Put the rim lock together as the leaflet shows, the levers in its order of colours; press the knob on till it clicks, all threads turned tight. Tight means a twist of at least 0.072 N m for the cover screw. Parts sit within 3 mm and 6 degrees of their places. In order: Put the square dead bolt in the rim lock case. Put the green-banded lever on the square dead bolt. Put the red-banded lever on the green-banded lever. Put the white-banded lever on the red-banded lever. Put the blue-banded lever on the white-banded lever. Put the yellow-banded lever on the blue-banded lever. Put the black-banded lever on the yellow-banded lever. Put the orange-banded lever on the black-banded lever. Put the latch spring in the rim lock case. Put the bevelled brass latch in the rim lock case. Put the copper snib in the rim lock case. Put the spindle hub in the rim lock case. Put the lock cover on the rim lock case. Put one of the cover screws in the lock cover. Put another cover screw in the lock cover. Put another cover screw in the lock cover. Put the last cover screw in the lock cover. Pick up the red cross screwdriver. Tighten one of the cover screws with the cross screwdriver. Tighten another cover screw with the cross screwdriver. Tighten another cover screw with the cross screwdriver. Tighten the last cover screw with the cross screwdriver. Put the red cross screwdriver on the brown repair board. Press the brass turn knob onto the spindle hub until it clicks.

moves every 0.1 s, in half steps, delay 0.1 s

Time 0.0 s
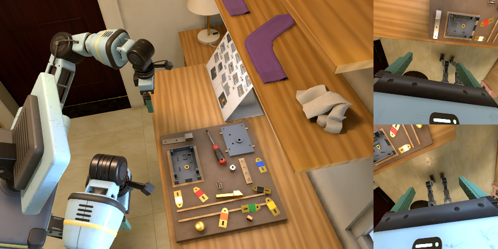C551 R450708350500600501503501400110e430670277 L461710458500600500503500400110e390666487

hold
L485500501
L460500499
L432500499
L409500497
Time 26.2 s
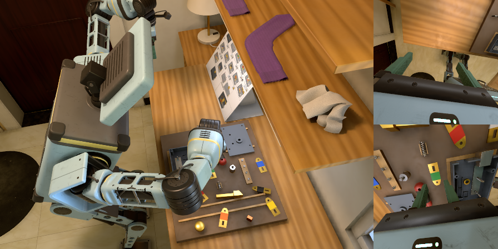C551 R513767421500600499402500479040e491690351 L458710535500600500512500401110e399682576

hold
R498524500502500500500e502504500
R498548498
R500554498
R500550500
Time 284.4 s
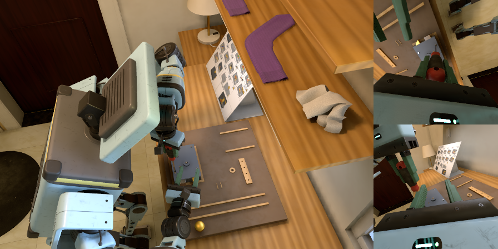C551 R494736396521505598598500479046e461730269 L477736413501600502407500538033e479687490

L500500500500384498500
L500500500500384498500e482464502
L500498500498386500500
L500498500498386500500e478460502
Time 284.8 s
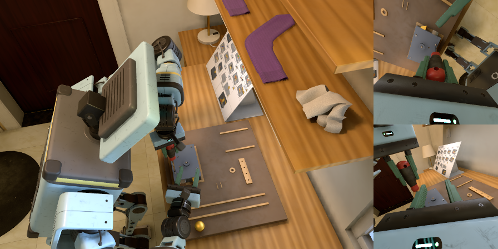C551 R494736396521505598598500479046e461730269 L477736413500600502411501453033e476679490

L500500502500386500500
L500500500500384498500
L500500500500386498500e475460493
L500500500500394500500
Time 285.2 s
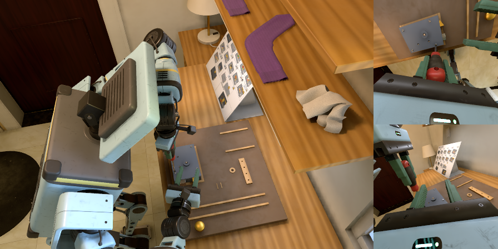C551 R494736396521505598598500479046e461729269 L477736413500600501479501402033e471671490

L500504500500434500500
L502510500500476500500e504504502
Le508512503
hold
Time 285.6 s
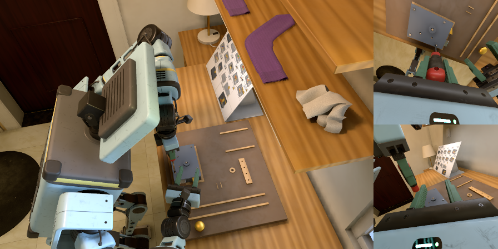C551 R494736396521505598598500479046e461730269 L477737413500600501530501405033e469667489

hold
hold
L500506502500536500500e523538508
L500506502500574500500
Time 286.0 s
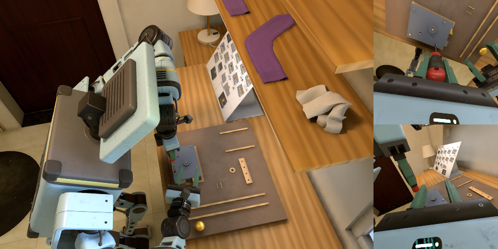C551 R494736396521505598598500479046e461730269 L477737413500600501530501405033e469668489

L500506502500598502500
L500506500500612502500
L500506500500620502500e522542500
L500506500502620502500
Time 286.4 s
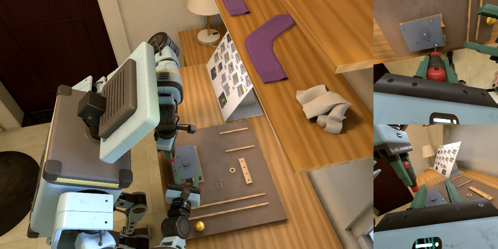C551 R494736396521505598598500479046e461730269 L477737413500600500464501407033e475678491

L500506500502614500500
L500506500500610500500e510522499
L500506502500610502500
L500506500500616502500e510526497
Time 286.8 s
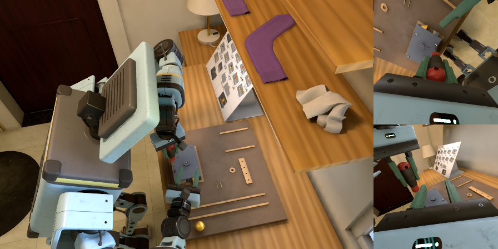C551 R494736396521505598598500479046e461729269 L477737413500600501406501466033e478684490

L500506500502620502500
L500506500502622502500
L500506502500622502500e512536499
L500506502500620502500
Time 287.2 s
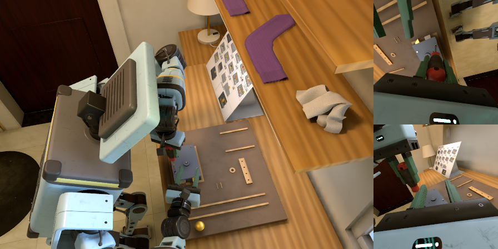C551 R494736396521505598598500479046e461730269 L477737413501600502414500550033e481691489

L500506502500620500500
L500506500500620500500e509530495
L500506500502620502500
L500506500502620502500
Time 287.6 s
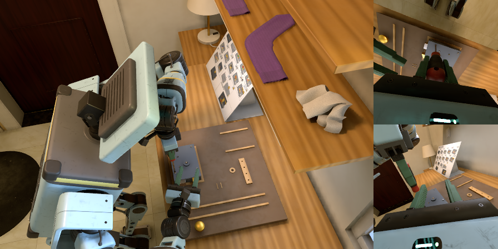C551 R494736396521505598598500479046e461729269 L477737413501600501485499599033e483697489

L500506502500622502500e507532495
L500506502500622502500
L500506500500620502500
L500506500502620502500
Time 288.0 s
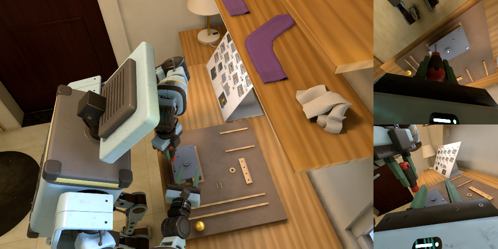C551 R494736396521505598598500479046e461730269 L477737413502600500568499573033e484703487

L500502500500584502500
L500496502500536502500
L500492500500476500500
L500494500500420500500
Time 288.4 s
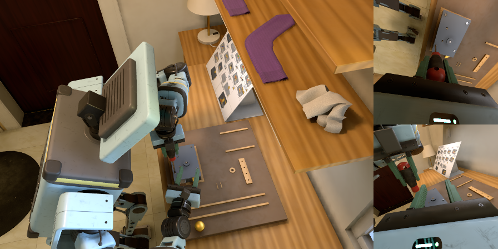C551 R494736396521505598598500479046e461730269 L477737413501600500597499522033e485708486

L500498500500392500500
L500500500500386500500
L500498500500386498500
L500498500500386498500
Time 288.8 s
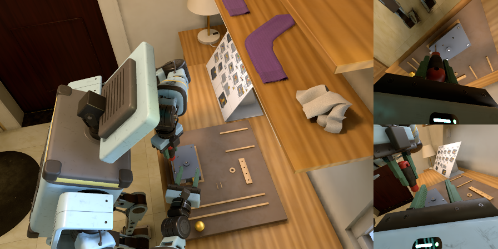C551 R494736396521505598598500479046e461729269 L477736413501600501559499581033e485704487

L500500500500386498500
L500500500500384500500e491468505
L500500500500384500500
L500498500500386498500
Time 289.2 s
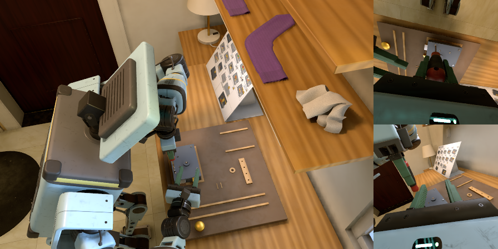C551 R494736396521505598598500479046e461730269 L477736413501600502476499597033e483698488

L500498500500386498500e489466507
L500500500498384500500
L500500500498384500500
L500500500500386498500e487466505
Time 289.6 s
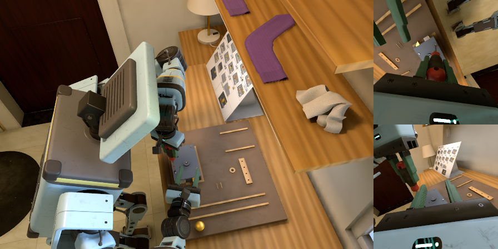C551 R494736396521505598598500479046e461730269 L477736413501600501410500544033e481691489

L500500500500386500500
L500498500500386500500
L502498502500384500500e484466502
L502498500500384500500
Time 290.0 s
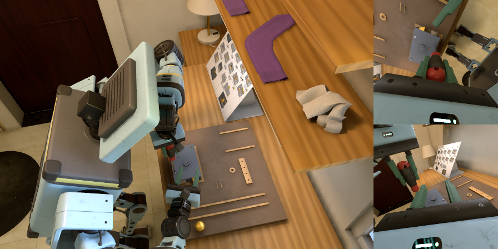C551 R494736396521505598598500479046e461729269 L477736413500600501408501460033e478685490

L500500500500386498500e482462502
L500500500500386498500
L500500500498384500500e478462500
L500500500498386500500
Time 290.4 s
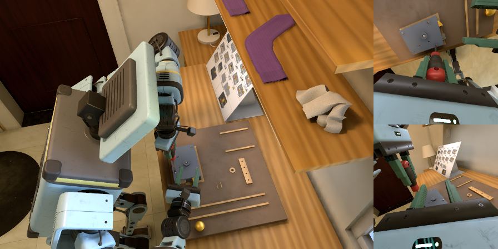C551 R494736396521505598598500479046e461729269 L477736413500600501472501404033e474676490

L500502500500420500500
L500510500500468500500
L500510500500494500500e506510501
Le506510501
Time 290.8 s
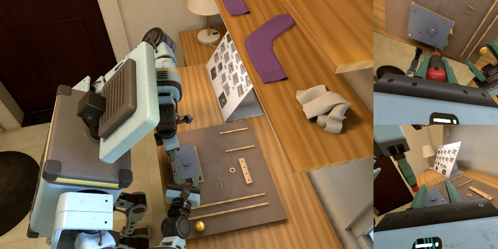C551 R494736396521505598598500479046e461730269 L477737413500600500529500404033e471672490

hold
hold
L500506500500536500500
L500506500500574500500
